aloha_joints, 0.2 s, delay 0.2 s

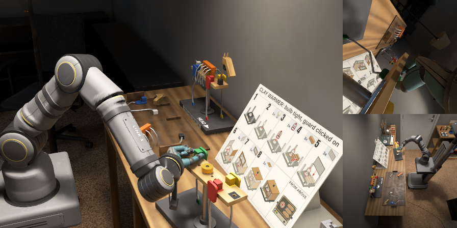R joints 24 35 -30 104 -89 -104 -42, 484 -160 204, 97 22 -14, -22 97 1, 6, tips 13 25 104, 13 51 106, 5 38 53. Torso joints 574. Base. Camera 124 -993 761, 29 85 -44, 94 -33 0
[0.416, 0.613, -0.519, 1.822, -1.559, -1.810, -0.740, 0.08, 0.013, 0.025, 0.104, 0.013, 0.051, 0.106, 0.005, 0.038, 0.053, 0.574, 0.000, 0.000, 0.000]

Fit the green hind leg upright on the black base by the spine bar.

[0.416, 0.613, -0.519, 1.822, -1.559, -1.810, -0.740, 0.16, 0.013, 0.020, 0.104, 0.013, 0.057, 0.105, 0.005, 0.038, 0.054, 0.574, 0.000, 0.000, 0.000]
